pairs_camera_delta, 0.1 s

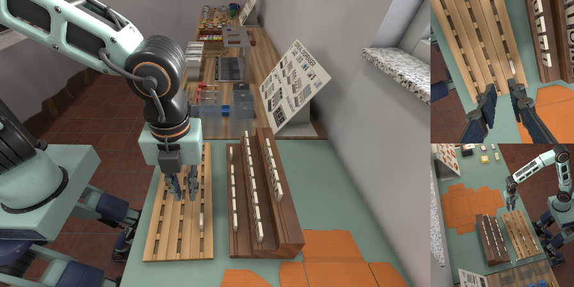R -68 107 454, 2 73 69, 100 -1 -2, 22. Base. Camera 580, -2 -73 -69

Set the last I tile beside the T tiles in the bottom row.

done
